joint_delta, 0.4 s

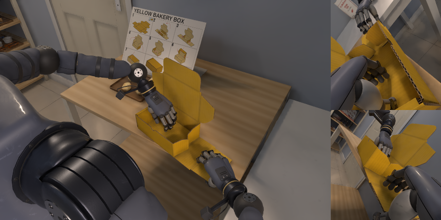R joints -6 50 -22 97 130 -33 -96, 443 -213 784, 34 48 -81, 46 67 59, 56, tips 15 11 125, 21 82 126, 4 82 125, -12 83 121, -28 85 109. L joints 68 25 -92 73 108 -50 -72, 537 26 798, 11 -4 -99, 23 97 -1, 40, tips 14 -20 124, 21 -76 126, 4 -75 125, -12 -75 121, -27 -78 109. Torso joints 703. Base. Camera -24 -417 1500, 60 45 -66, 56 -82 -5

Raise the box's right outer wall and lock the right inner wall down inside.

R508497496491498497502499t500500499m500500500r500500500l500500500 L493495494488493505498504t501502500i500496501m500500500r500500500l500500500 B500500500
